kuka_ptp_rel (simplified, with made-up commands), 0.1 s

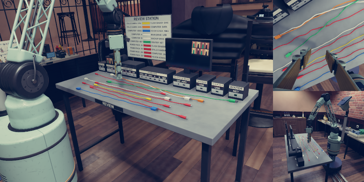R joints -8 24 126 3 30 42, 606 91 100, 0 3 -100, -60 -80 -3, 56. Torso joints 17. Base. Camera -251 -874 466, 67 65 -36, 67 -74 -8

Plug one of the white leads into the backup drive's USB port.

PTP_REL {A1 2.48, A2 0.02, A3 0.25, A4 -0.58, A5 -0.32, A6 1.79}
